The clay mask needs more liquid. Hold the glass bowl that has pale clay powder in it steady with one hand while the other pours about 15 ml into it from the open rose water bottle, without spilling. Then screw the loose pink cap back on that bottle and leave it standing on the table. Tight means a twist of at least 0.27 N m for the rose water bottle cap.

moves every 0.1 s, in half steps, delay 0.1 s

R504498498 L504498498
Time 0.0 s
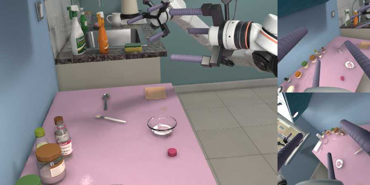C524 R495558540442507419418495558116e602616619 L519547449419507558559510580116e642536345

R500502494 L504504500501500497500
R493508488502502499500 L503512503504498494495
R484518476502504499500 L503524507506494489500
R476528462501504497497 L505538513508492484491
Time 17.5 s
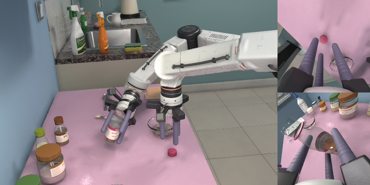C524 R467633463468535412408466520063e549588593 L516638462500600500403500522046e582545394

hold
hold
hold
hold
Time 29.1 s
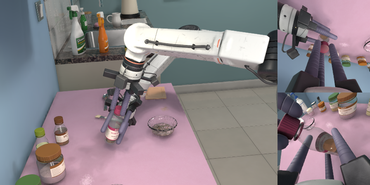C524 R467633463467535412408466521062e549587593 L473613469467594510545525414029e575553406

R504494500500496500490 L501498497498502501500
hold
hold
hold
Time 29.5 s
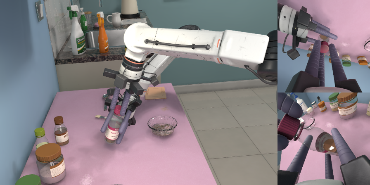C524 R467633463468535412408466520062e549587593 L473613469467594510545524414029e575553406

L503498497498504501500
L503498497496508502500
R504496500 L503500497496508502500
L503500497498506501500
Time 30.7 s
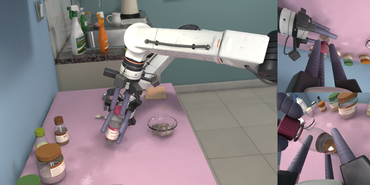C524 R467633463468535412408466520062e549587593 L473613469467594510541523412029e575553406

L503498497496506502500
L502498495496508502500
hold
L502498495498502501500
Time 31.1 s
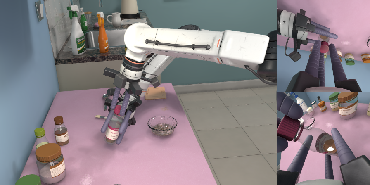C524 R467633463468535412408466520062e549587593 L474613469467594510537523410029e575553406

hold
hold
hold
hold
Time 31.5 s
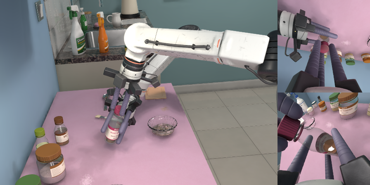C524 R467633463468535412408466520061e549587593 L474613469467594510537522410029e575553406

hold
L500498496498504501500
L500498496496506502500
L502498495496506502500
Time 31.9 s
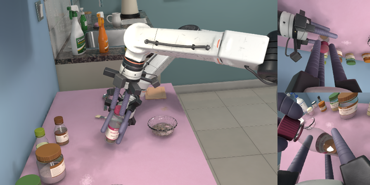C524 R467633463468535412408466520061e549587593 L473613469468594510535522409029e575553406

hold
L502498495496502502500
hold
hold
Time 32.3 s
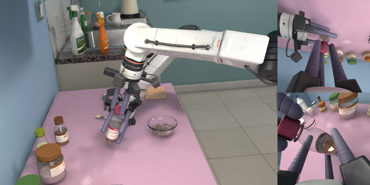C524 R467633463468535412408466520061e549587593 L473613469467594510533521408029e575553406

hold
hold
hold
L502500495498502501500
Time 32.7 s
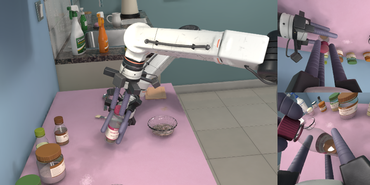C524 R467633463468535412408466520061e549587593 L473613469467594510533521408029e575553406

L502500495498504501500
L502498495496506502500
L502498495496506502500
L502498495496506502500
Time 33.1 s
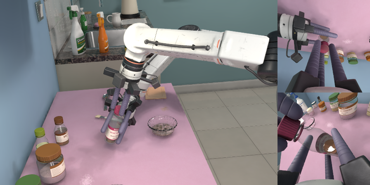C524 R467633463467535412408466520061e549587593 L473613469468594511530521407029e575553406

hold
hold
hold
hold
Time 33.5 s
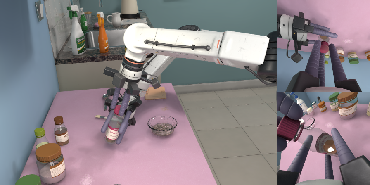C524 R467633463467535412408466521061e549587593 L473613469468594511529521407029e575553406

hold
hold
hold
hold
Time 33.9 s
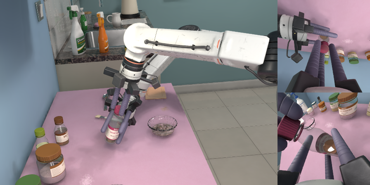C524 R467633463467535412408466521061e549587593 L473613469468594511529521407029e575553405

hold
hold
hold
hold
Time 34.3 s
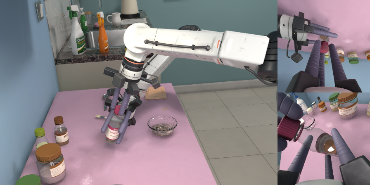C524 R467633463467535412408466521061e549587593 L473613469468594511529521407029e575553405

hold
hold
hold
hold
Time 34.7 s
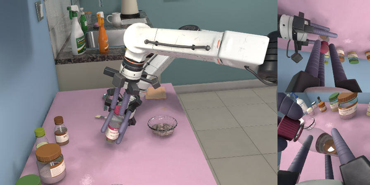C524 R467633463467535412408466521061e549587593 L473613469468594511529521407029e575553405

hold
hold
hold
hold
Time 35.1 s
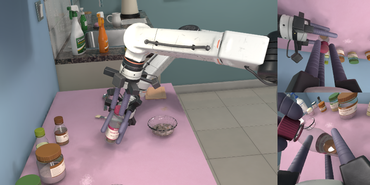C524 R467633463467535412408466521061e549587593 L473613469468594511529521407029e575553405

hold
hold
hold
hold
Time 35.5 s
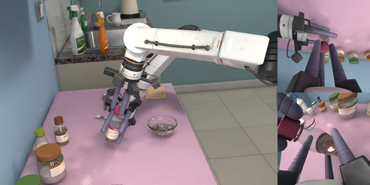C524 R467633463467535412408466521061e549587593 L473613469468594511529521407029e575553405

hold
hold
hold
hold
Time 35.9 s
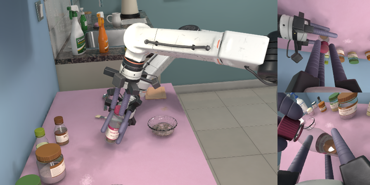C524 R467633463467535412408466521061e549587593 L473613469468594511529521407029e575553405

hold
hold
hold
hold
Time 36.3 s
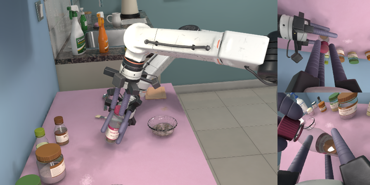C524 R467633463467535412408466520061e549587593 L473613469468594511529521407029e575553405

hold
hold
hold
hold
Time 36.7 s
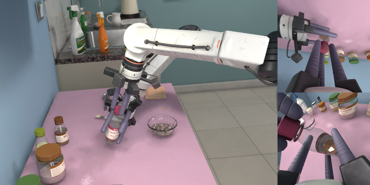C524 R467633463467535412408466520061e549587593 L473613469468594511529521407029e575553405

hold
hold
hold
hold
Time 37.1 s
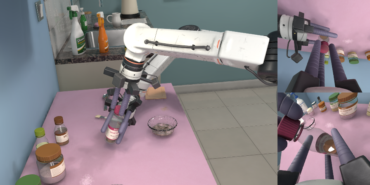C524 R467633463467535412408466520061e549587593 L473613469468594511529521407029e575553405

hold
hold
hold
hold
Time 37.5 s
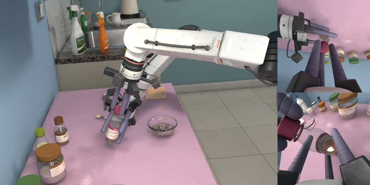C524 R467633463467535412408466520061e549587593 L473613469468594511529521407029e575553405

hold
hold
hold
hold
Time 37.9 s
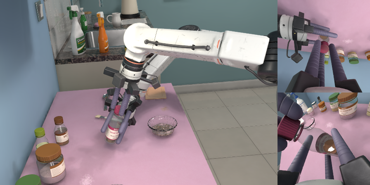C524 R467633463467535412408466520061e549587593 L473613469468594511529521407029e575553405

hold
hold
L502500495496502502500
L502500495496504502500
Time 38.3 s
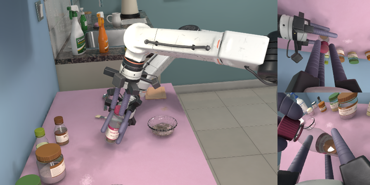C524 R467633463467535412408466520061e549587593 L473613469468594511529521406029e575553405

hold
L502498495494506502500
hold
hold
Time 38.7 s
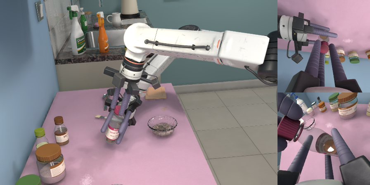C524 R467633463467534412408466521061e549587593 L474613469467594510527520406029e575553406

hold
hold
hold
hold
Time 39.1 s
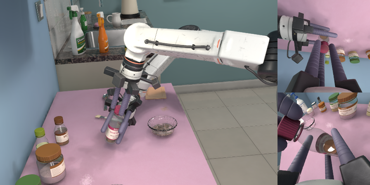C524 R467633463467534412408466521061e549587593 L474613469467594510527520406029e575553406

L500500496496504502500
L500500496496506502500
hold
L502498495494506502500
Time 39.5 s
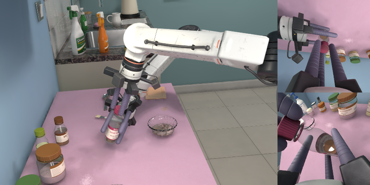C524 R467633463467534412408466521061e549587593 L473613469468594511526520405029e575553406

hold
hold
hold
hold
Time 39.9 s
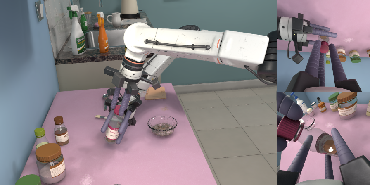C524 R467633463467534412408466521061e549587593 L473613469468594510525519405029e575553406

hold
hold
hold
L502500495496506502500
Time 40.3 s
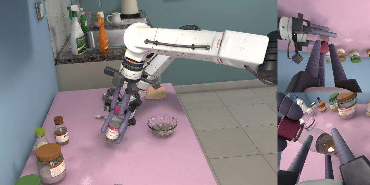C524 R467633463467534412408466521061e549587593 L473613469468594510525519405029e575553406

hold
L502498495496506502500
hold
hold
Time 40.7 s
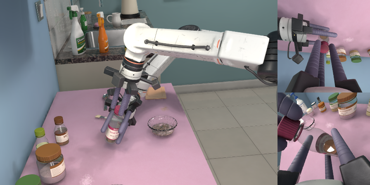C524 R467633463467534412408466521061e549587593 L473613469468594511523519404029e575553406

hold
hold
hold
hold
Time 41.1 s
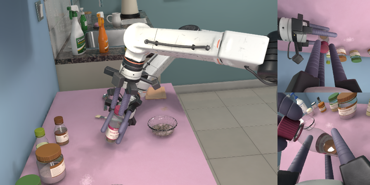C524 R467633463467534412408466521061e549587593 L473613469468594511523519404029e575553406

hold
hold
hold
hold
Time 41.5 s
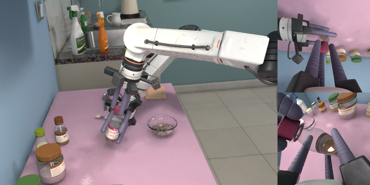C524 R467633463467534412408466521061e549587593 L473613469468594511523519404029e575553406

hold
L504498498500500500500
hold
hold
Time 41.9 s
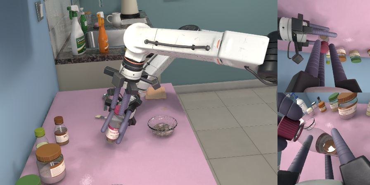C524 R467633463467535412408466521061e549587593 L474613469468594511524519405029e575553406

hold
L504498498500500500500
hold
hold
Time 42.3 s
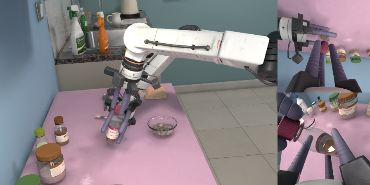C524 R467633463468535412408466520061e549587593 L474613469468594511524519405029e575553406

hold
L504498498500502500517
hold
hold
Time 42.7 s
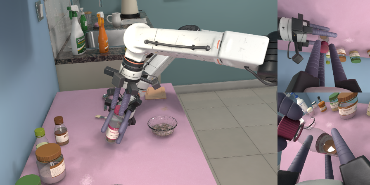C524 R467633463468535412408466520061e549587593 L474613469468594511524520405029e575553405

hold
hold
hold
hold
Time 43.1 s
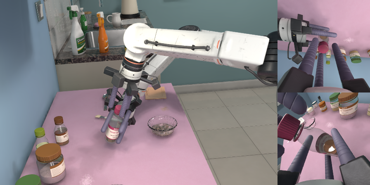C524 R467633463469535412408466519061e549588593 L474613469468594511524519405046e575553405

L503494497498502501500
L504488494496504502500
R504498498499500498500 L512480493497504503500
R504498498498500494500 L520470490500502504506
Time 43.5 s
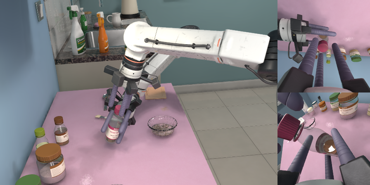C524 R467633463469535412408466519061e549588593 L474612469467594510522518404046e576553406

R505500496497500488500 L525464483506500508500
R505504496496500484500 L533462475510500513515
R505504496494498481500 L541464468513500516500
R507506495494498476500 L544468466515500520500
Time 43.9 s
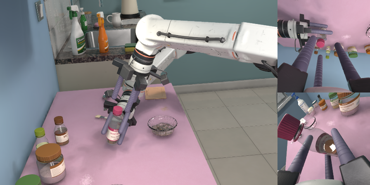C524 R468635463473535410405477520061e549588592 L480605464460590514520524405061e581547395

R507508495494498476500 L544470466516502522509
R506508498495498478500 L543474469517502519500
R504510498494498481500 L539478473515500515500
R504512498496500486500 L526484480509500511500
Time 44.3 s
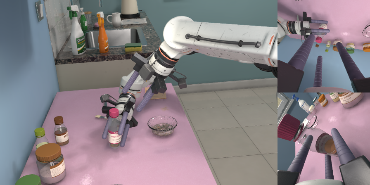C524 R469637462480536409402495519061e547589590 L489599458446580525514538409070e592545373

R504514498499500492500 L517492489505500507500
R503512501 L509496496
R503510501
R502506499500500500500
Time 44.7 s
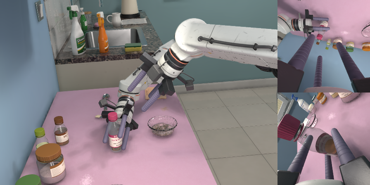C524 R469640462483535408402500519061e546590589 L492597456443577528513542410070e596546366

hold
R504498498
R504498498500500500514
hold
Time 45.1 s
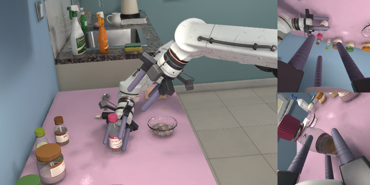C524 R469641462483535408402501519061e546591589 L492597456443577528513542410070e596546366

R502496499
hold
hold
hold
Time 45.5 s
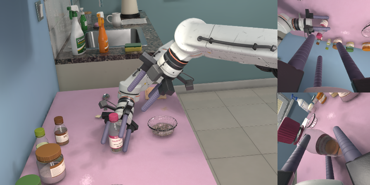C524 R469641462483535408402501519075e546591589 L492597456443577528513541410070e596546366

R503496501
R504496505
R505494511500500500507
R506488519
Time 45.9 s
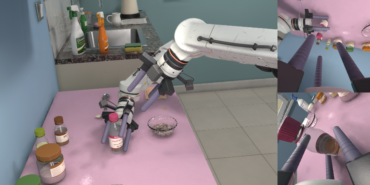C524 R469641463483535408402501519075e546591589 L492597456443577528513541410070e596546366

R509484527500500500514
R510478530
R508470534500500500506
R509462533
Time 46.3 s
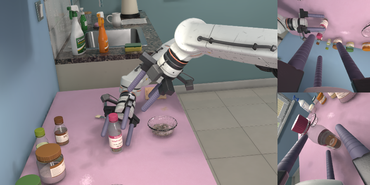C524 R470637469483535408402501519093e550589593 L492597456443577528513541410070e596546366

R509460533500500500505
R508460529
R507464521e514502514
R505474513e507500506
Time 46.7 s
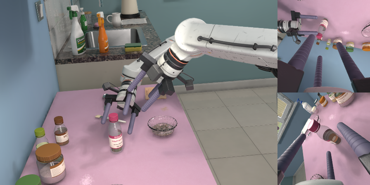C524 R471629477482535408402501519100e555587599 L492597456443577528513541410070e596546366

R503484507e503498503
R503488503
hold
hold
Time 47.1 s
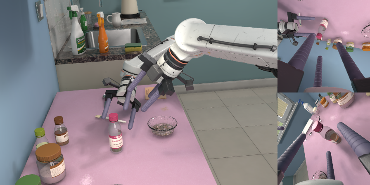C524 R472626478482535408402501519100e557587600 L492597456443577528513541410070e596546366

hold
hold
hold
hold
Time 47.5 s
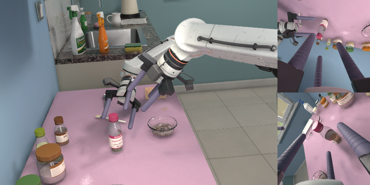C524 R472626478483535408402501519100e557587600 L492597456443577528513541410070e596546366

hold
hold
hold
hold
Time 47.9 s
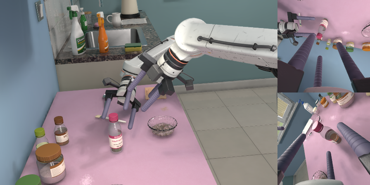C524 R472626478483535408402501519100e557587600 L492597456443577528513541410070e596546366

hold
hold
hold
hold
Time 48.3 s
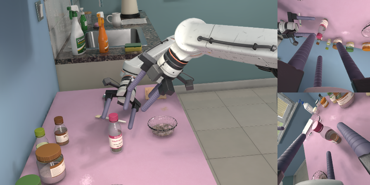C524 R472626478483535408402501519100e557587600 L492597456443577528513541410070e596546366

hold
hold
hold
hold
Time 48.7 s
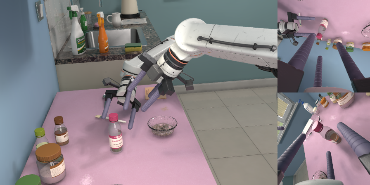C524 R472626478483535408402501519100e557587600 L492597456443577528513541410070e596546366

hold
hold
hold
hold
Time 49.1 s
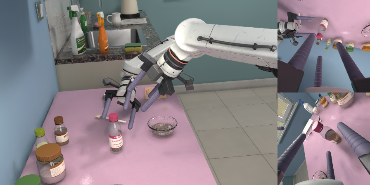C524 R472626478483535408402501519100e557587600 L492597456443577528513541410070e596546366

hold
hold
hold
hold
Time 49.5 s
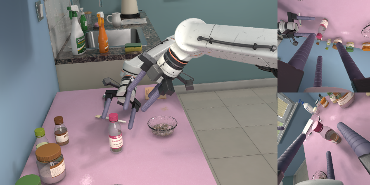C524 R472626478483535408402501519100e557587600 L492597456443577528513541410070e596546366

hold
hold
hold
hold
